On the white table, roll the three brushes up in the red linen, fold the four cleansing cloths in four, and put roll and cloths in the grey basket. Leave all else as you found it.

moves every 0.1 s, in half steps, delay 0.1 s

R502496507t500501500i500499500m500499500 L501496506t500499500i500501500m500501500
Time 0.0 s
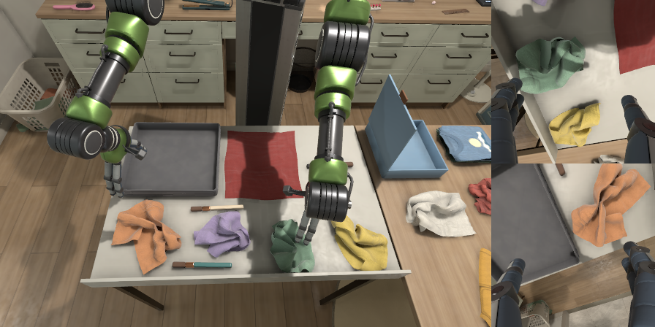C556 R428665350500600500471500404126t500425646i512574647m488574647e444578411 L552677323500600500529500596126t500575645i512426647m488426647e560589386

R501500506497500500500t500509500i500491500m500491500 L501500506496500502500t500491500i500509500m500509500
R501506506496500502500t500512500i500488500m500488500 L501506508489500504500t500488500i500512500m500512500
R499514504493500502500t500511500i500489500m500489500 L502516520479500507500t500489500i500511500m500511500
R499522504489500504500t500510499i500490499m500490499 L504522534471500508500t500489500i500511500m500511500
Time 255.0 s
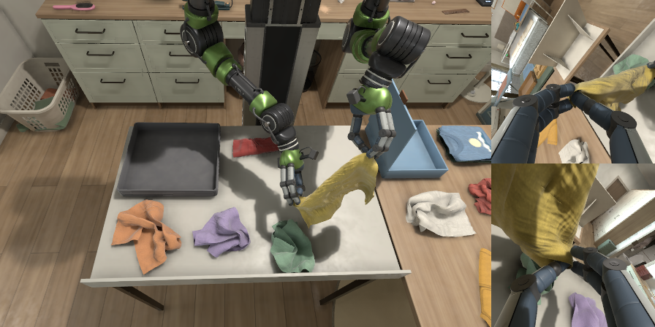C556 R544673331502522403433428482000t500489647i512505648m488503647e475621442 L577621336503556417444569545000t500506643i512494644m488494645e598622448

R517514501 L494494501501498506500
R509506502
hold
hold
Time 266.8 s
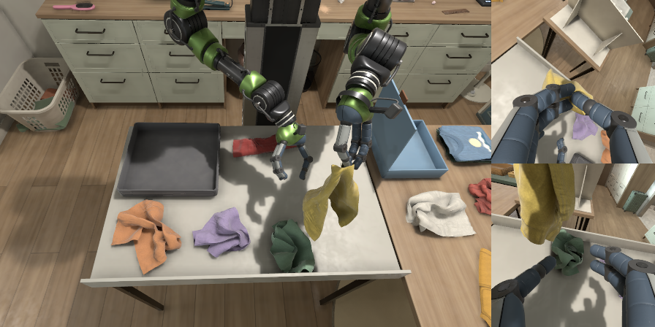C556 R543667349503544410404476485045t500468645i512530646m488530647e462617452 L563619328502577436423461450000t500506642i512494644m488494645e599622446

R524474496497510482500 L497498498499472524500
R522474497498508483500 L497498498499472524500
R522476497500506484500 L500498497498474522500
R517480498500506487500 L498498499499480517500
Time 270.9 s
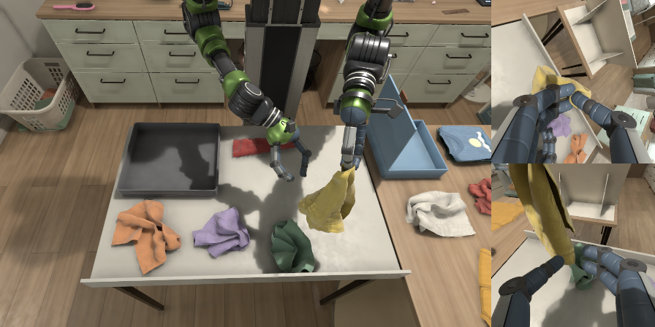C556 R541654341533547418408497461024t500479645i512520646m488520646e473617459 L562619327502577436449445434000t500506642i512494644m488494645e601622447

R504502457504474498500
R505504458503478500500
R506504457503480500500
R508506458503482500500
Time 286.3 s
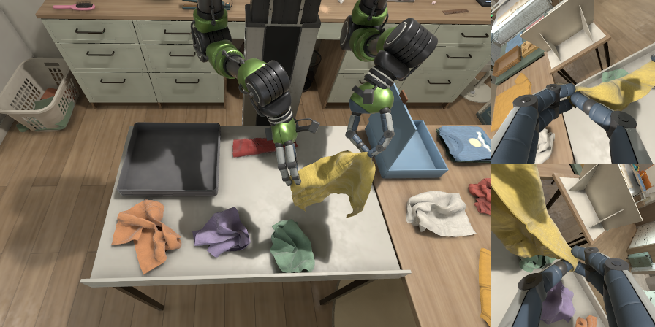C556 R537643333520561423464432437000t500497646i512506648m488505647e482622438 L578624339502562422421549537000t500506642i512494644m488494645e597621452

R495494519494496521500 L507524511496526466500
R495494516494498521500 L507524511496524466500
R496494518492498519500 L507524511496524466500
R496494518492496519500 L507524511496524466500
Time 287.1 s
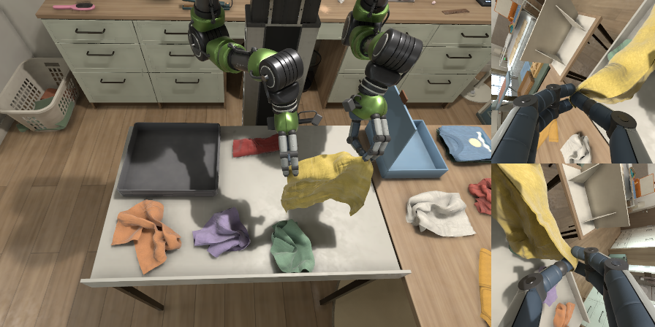C556 R535641338510558419482421441000t500497646i512506647m488505647e479622440 L580632341502558418458575551000t500506642i512494644m488494645e600620457

R501496518494496521500 L504528511496524463500
R501496518492496519500 L503528510497522465500
R501496518492496519500 L503526510496522466500
R499496514494496518500 L501526508496520469500
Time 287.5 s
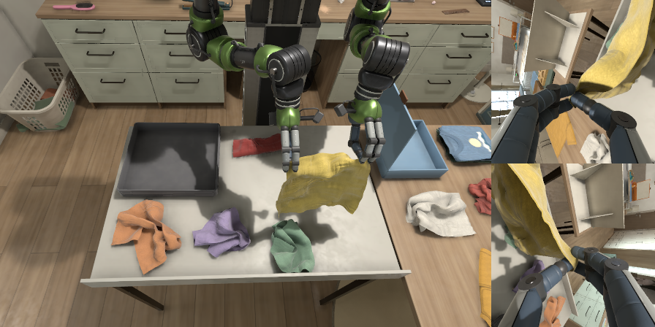C556 R535641340506556417492418444000t500497646i512505647m488505647e479622440 L581636343503555417478582553000t500506642i512495644m488494645e601619459

R498498512494498513500 L501520508497516475500
R500498510497498510500 L501514506498510483500
R499500507 L499508504497506490500
L500504503
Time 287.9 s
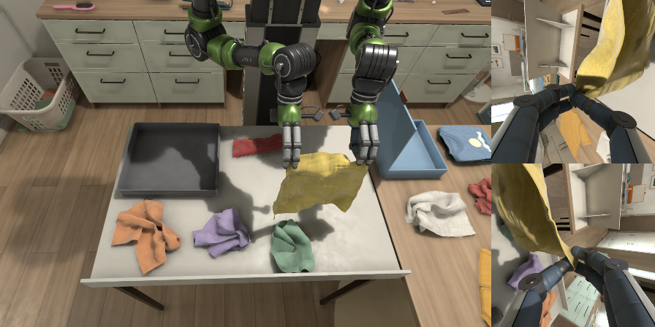C556 R535640342502553416500416447000t500497646i512505647m488505647e478622440 L581640344503553415497585553000t500506642i512495644m488494645e604619461

hold
hold
hold
hold
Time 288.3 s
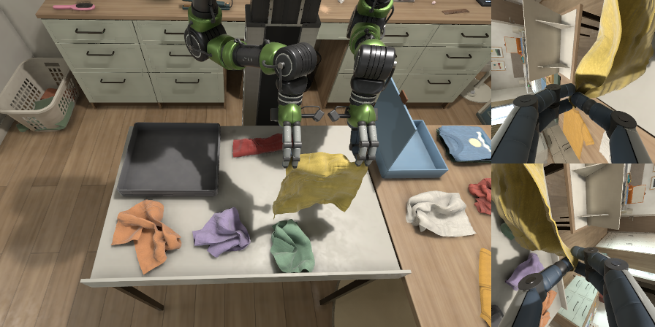C556 R535641342502554416501416447000t500497646i512505647m488505647e478622440 L581641344503553415498585553000t500506642i512495644m488494645e604618462

hold
hold
hold
hold
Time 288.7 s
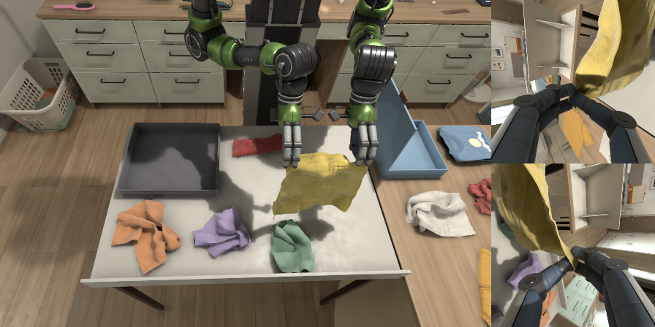C556 R535641342502554416501416446000t500497646i512505647m488505647e478622440 L581641344503553415498585553000t500506642i512495644m488494645e604618462

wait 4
R493498502 L504498501
R490498503 L509500502
hold
hold
L500498503
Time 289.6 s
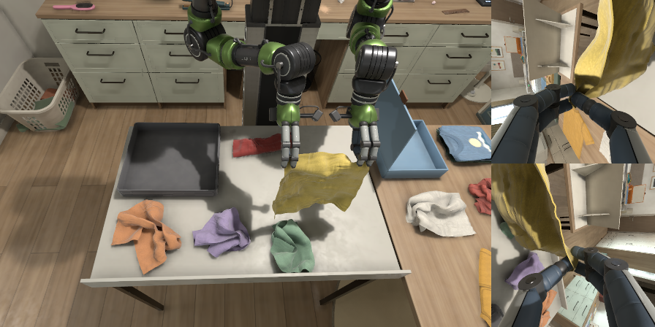C556 R534640342502554416501416446000t500497646i512505647m488505647e477622440 L582641344503553415498585553000t500506642i512495644m488494645e603618462

R499500502
hold
hold
hold
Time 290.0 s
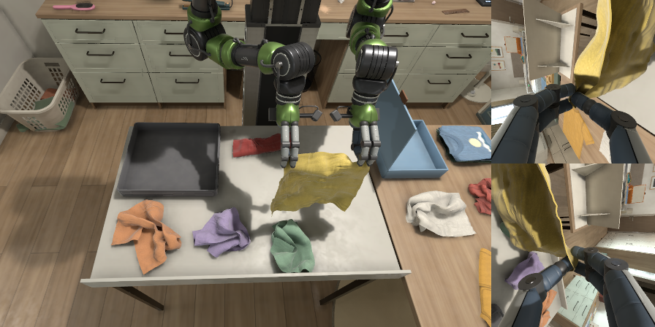C556 R534641342502554416501416446000t500497646i512505647m488505647e477622440 L582641344503553415498585553000t500506642i512495644m488494645e603618462

hold
hold
hold
hold
hold
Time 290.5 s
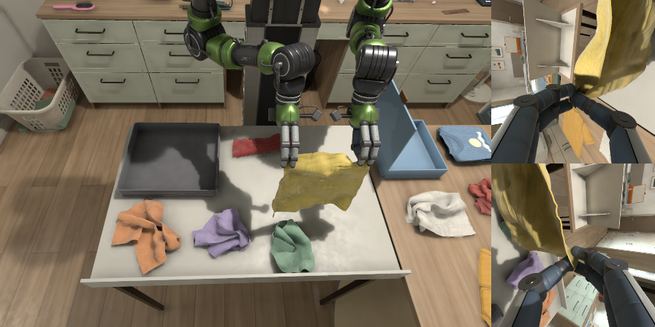C556 R534641342502554416501416446000t500497646i512505647m488505647e477622440 L582641344503553415498585553000t500506642i512495644m488494645e603618462

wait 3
R494498501 L504500501
R492498501 L509500502
R490498503
R493500502
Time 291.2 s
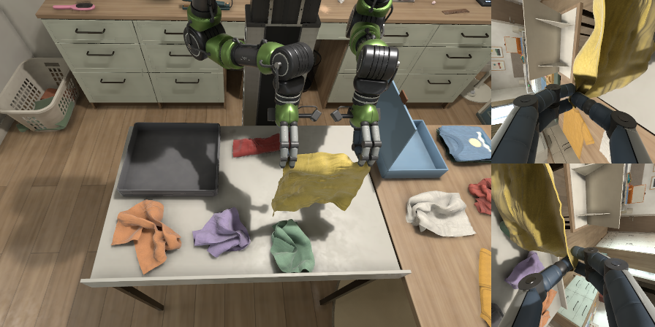C556 R533641342502554416501416446000t500497646i512505647m488505647e477622441 L583641344503553415498585553000t500506642i512495644m488494645e603618463

hold
hold
hold
hold
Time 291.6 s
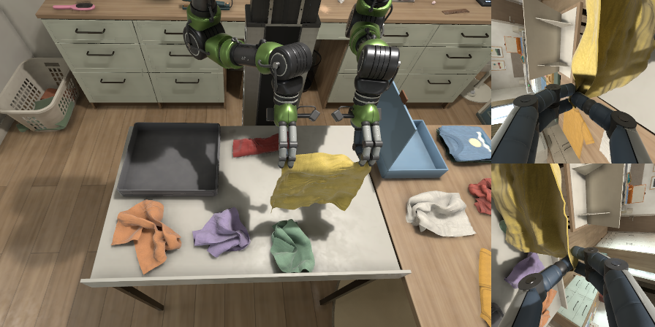C556 R533641342502554416501416446000t500497646i512505647m488505647e477622441 L583641344503553415498585553000t500506642i512495644m488494645e603618463

R496498502 L504498501
R493498502 L509498502
R492498501
hold
hold
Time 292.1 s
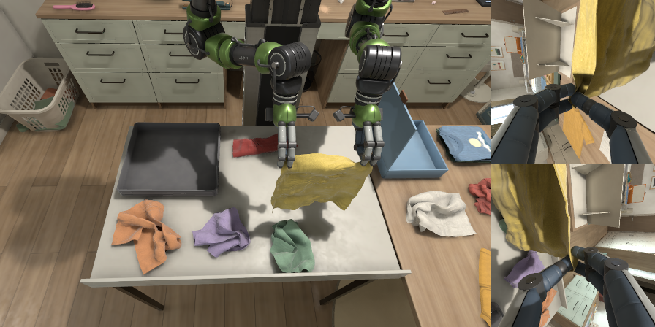C556 R532641342502554416501416446000t500497646i512505647m488505647e476622442 L584641344503553415498585553000t500506642i512495644m488494645e602618463

hold
hold
hold
hold
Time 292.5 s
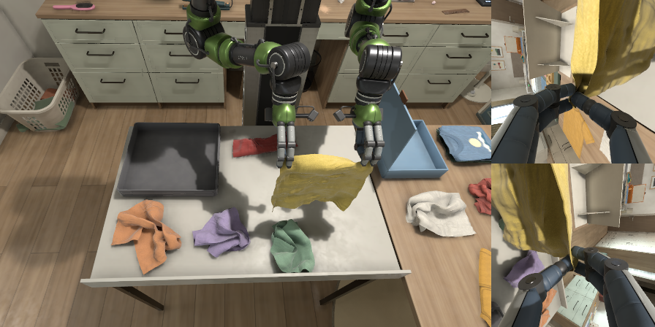C556 R532641342502554416501416446000t500497646i512505647m488505647e476622442 L585641344503553415498585553000t500506642i512495644m488494645e602618463

R507500511 L507500511
R515500522497500500500 L514500521
R525502536 L527502534
R534504545496500499500 L532502543497500500500
R539506551496498499500 L537506550
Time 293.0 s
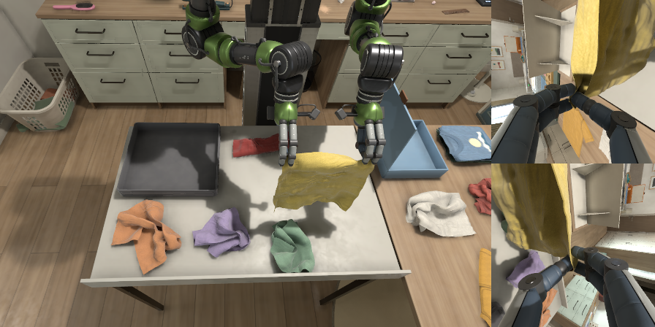C556 R534641345502553415501415447000t500497646i512505647m488505647e474621442 L587641347503553415498585553000t500506642i512495644m488494645e602616469

R540510552496498499500 L539508551496500499500
R540512552 L540510552
R539516551497500500500 L539514551
R537518550497500500500 L537518553498500499500
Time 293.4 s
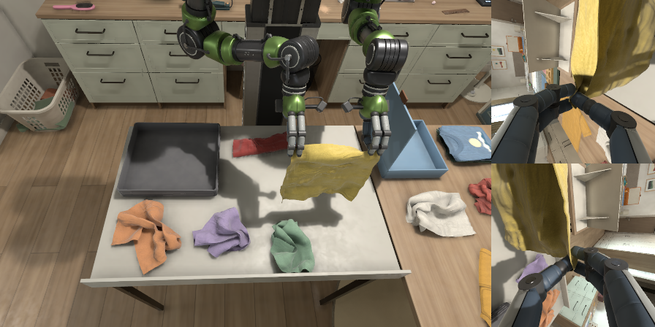C556 R540642353503551414501414449000t500497646i512505647m488505647e472621441 L593642354503551414498586551000t500506642i512495644m488494645e600613477

R534522550 L536520551
R533524549 L533524552
R530530549 L530528549
R528538545 L526536544
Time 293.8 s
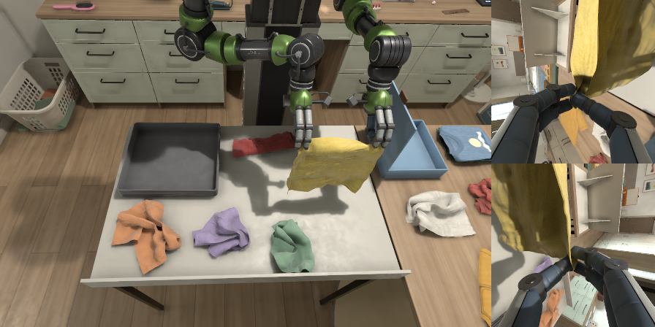C556 R546645361502550413501413450000t500497646i512505647m488505647e470621439 L599645362503551414499586551000t500506642i512495644m488494645e593607487

R526544538 L524544537
R523550519 L522550520
R521552499 L520550503
R516550477 L516546480
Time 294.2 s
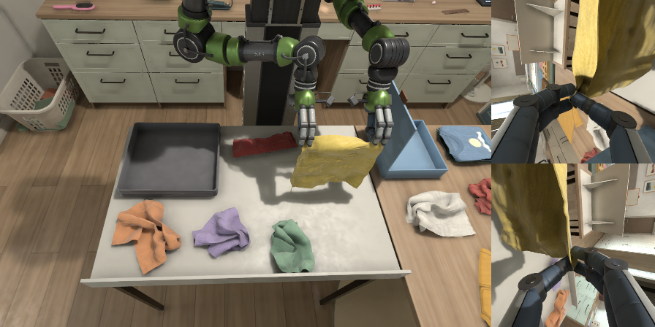C556 R551653367502550413501413451000t500497646i512505647m488505647e470621437 L603653369503551414499586551000t500506642i512495644m488494645e582603491

R511544460 L513540462
R507534449503498500500 L507534449
R505528443 L505528443503500500500
R504522440506500499500 L503522438506500499500
